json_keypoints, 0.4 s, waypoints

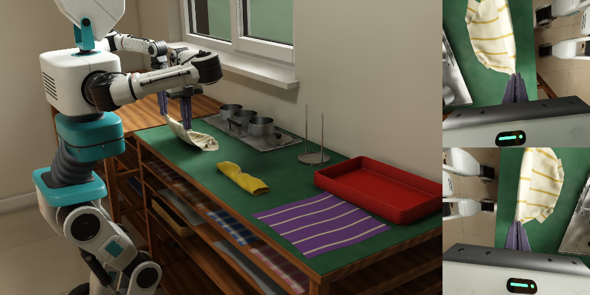R 381 -91 120, 1 1 -100, 100 -3 1, 1. L 389 135 119, 0 1 -100, -100 3 0, 2. Base. Camera -401 -1705 702, 46 81 -35, 86 -51 -5
{"right": {"points": [380.4, -91.5, 239.9, 370.5, -90.4, 119.8, 391.9, -91.0, 120.0]}, "left": {"points": [388.7, 134.1, 239.3, 377.8, 135.3, 119.3, 399.8, 134.7, 119.3]}, "base": [0.0, 0.0, 0.000]}

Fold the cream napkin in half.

{"right": {"points": [380.2, -91.4, 239.8, 370.9, -90.3, 119.8, 390.9, -90.9, 119.9]}, "left": {"points": [388.7, 134.1, 238.9, 378.7, 135.3, 118.9, 398.7, 134.7, 118.9]}, "base": [0.1, 0.0, -0.001]}
